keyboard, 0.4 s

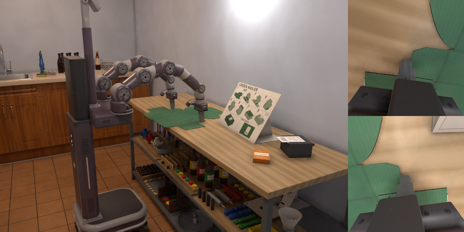R 183 589 1918, 10 99 5, 48 -1 -87, 0. L -14 588 2275, 10 99 7, 49 1 -87, 0. Base. Camera 602, 0 28 96, 100 1 0

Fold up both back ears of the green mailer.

R> d1 r7 L> d1 r6 s1
